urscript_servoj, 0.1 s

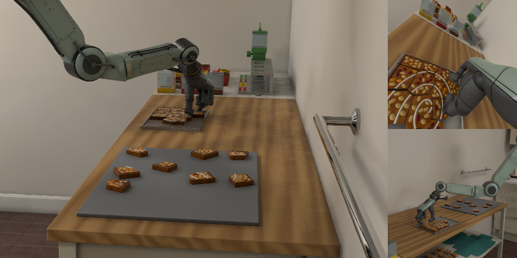R joints -25 28 70 18 -66 -31, 649 354 17, 0 0 -100, 60 80 0, 24, tips 23 26 129, 23 87 131, 8 51 84, -13 50 74. Torso joints 685. Base. Camera 331 -1643 513, 15 95 -26, 99 -15 1
servoj([-0.4434, 0.4879, 1.2188, 0.3176, -1.1436, -0.5365])
rq_move(201)
set_thumb([0.023, 0.026, 0.129])
set_index([0.023, 0.087, 0.131])
set_middle([0.008, 0.051, 0.084])
set_ring([-0.013, 0.050, 0.074])
set_torso([0.685])
set_base([0.000, 0.000, 0.0000])

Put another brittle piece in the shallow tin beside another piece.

rq_move(200)
set_thumb([0.023, 0.025, 0.129])
set_index([0.023, 0.086, 0.131])
set_middle([0.008, 0.052, 0.089])
set_ring([-0.013, 0.048, 0.078])
set_base([0.000, 0.000, 0.0001])
